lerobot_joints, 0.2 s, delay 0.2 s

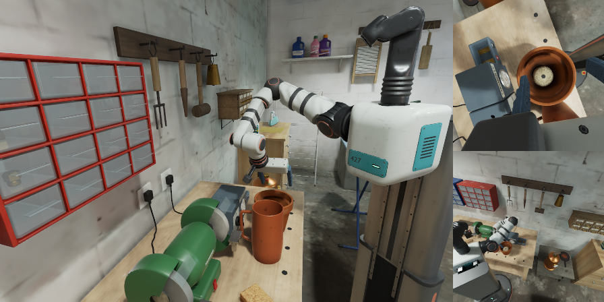R joints -30 120 116 -82 79 -14, 239 -335 214, -39 -31 -87, -70 71 6, 96. Torso joints 926. Camera 688 414 612, -35 -89 -30, -93 37 -4
{"j1.pos": -30.4, "j2.pos": 120.0, "j3.pos": 116.3, "j4.pos": -82.0, "j5.pos": 79.2, "j6.pos": -13.5, "grip.pos": 100, "t1.pos": 926.1}

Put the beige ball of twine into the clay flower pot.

{"done": true}
